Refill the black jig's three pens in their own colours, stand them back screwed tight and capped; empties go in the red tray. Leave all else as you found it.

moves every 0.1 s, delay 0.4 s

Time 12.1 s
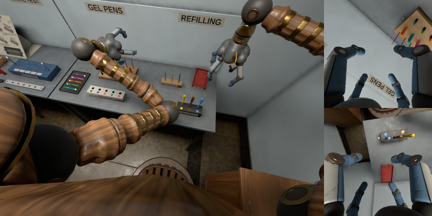C561 R572625368500600500463500593111t500429679i560500679m500560679r440500679e648566298 L444622412533557575468582452110t500570679i559500679m500441679r441500679e498636319

R498499498t500513499i487500499m500487499r513500499 L488484506504502502500t500487500i487500500m500513500r513500500e446533498
R497499498500502500500t500513499i486500499m500486499r514500499 L490488504503502502500t500487500i487500500m500513500r513500500e431541489
R496500498500503500500t500513500i487500500m500487500r513500500 L501503496500504500500t500487499i487500499m500513499r513500499e430542476
R497500497500503500500t500511500i488500500m500488500r512500500 L512516489497506497500t500487499i487500499m500513499r513500499e442535470
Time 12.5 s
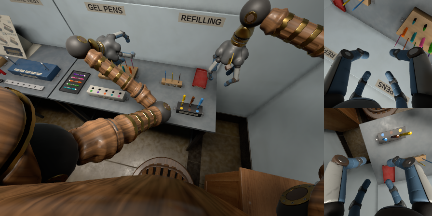C561 R571626368500600500469500595075t500447679i542500679m500542679r458500679e648566298 L444620412538557572461581456075t500552679i542500679m500458679r458500679e489642320

R499500497500502500500t500512500i494500500m500494500r506500500 L510514490498506497500t500488500i494500500m500506500r506500500e468519480
R499500498500502500500t500512500i494500500m500494500r506500500 L504505494500505499500t500489500i495500500m500505500r505500500e489506494
R499500498500503500500t500512500i496500500m500496500r504500500 L502500497501505500500t500492500i499500499m500501499r501500499
R499500498500503500500t500507496i485500493m500485493r515500493 L502499498501504500500t500493496i484500493m500516493r516500493
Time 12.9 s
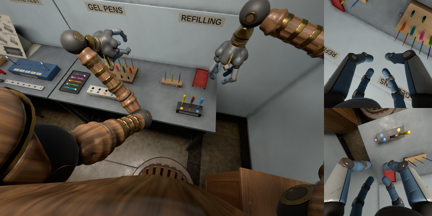C561 R571626367500600500472500596047t500462679i528500679m500528679r472500679e648566298 L444619411540559571457580458046t500537679i528500679m500472679r472500679e462658312

R498500498500502500500t500501499i499500499m500499499r501500499 L500499498500504500500t500499500i498500500m500502500r502500500
R498500498500502500500t500501501 L500499497500504500500t500498499i498500499m500502499r502500499e494499503
R498500498500503500500i506500503m500506503r494500503 L500499497500504501500t500485493i483500489m500517489r517500489e492501502
R498500497500503500500 L500500497500504501500t500499501i503500502m500496502r496500502e492501501
